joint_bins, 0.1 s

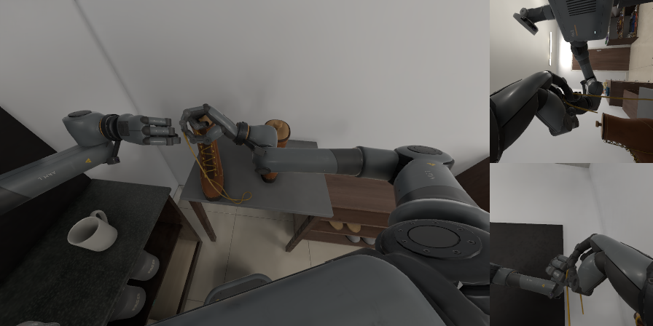R joints 43 64 -61 126 53 27 49, 475 42 372, -8 98 -18, 52 20 83, 0, tips 17 39 108, 24 50 109, 6 45 65, -13 42 58. L joints 56 70 -67 97 -1 71 25, 493 57 345, 18 -91 -37, 77 36 -52, 4, tips 18 -32 107, 25 -61 109, 6 -44 75, -13 -41 66. Torso joints 633. Base. Camera 125 -21 629, 62 -17 -76, -27 -96 0

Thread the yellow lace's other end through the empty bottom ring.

128 128 128 128 128 128 128 1 128 128 128 128 128 128 128 128 128 128 128 128 128 128 128 128 128 128 128 11 128 128 128 128 128 128 128 128 128 128 128 128 128 128 128 128
